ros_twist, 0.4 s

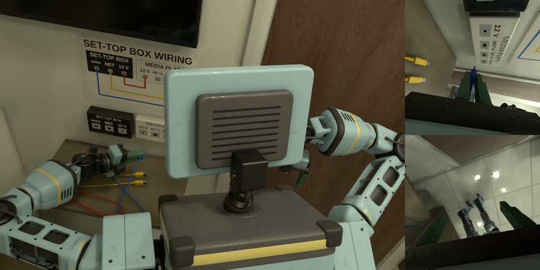R 311 -207 243, 1 0 -100, -42 -91 0, 110. L 556 195 132, 43 -87 -24, -5 -28 96, 11. Base. Camera -306 238 1010, 72 -22 -66, -19 -98 11

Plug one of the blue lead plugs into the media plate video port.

right_twist: {linear: {x: 0.000, y: 0.000, z: 0.000}, angular: {x: 0.00, y: 0.00, z: 0.00}}
right_gripper: {position: 0.110}
left_twist: {linear: {x: -0.022, y: -0.071, z: 0.014}, angular: {x: -0.48, y: 0.07, z: 0.14}}
left_gripper: {position: 0.000}
cmd_vel: {linear: {x: 0.000, y: 0.000}, angular: {z: 0.000}}
